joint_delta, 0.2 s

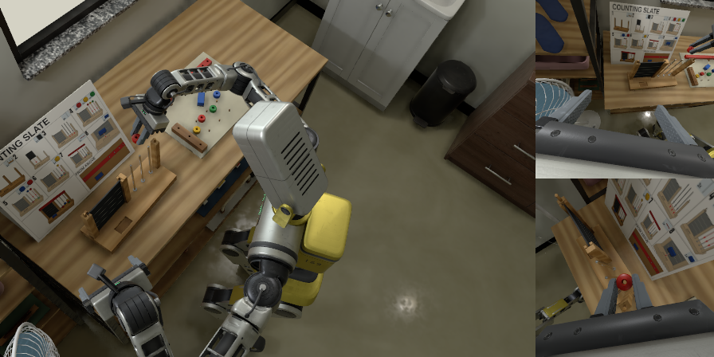R joints 82 41 -59 97 -94 89 2, 513 -133 1042, 28 36 -89, 79 -62 0, 26. L joints 80 74 -30 113 -75 98 7, 396 302 1186, 52 -37 -77, -58 -81 0, 110. Torso joints 376. Base. Camera 177 506 2232, -5 -47 -88, -95 -25 18

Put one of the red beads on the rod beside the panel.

R515426491468513505456497 B500500500
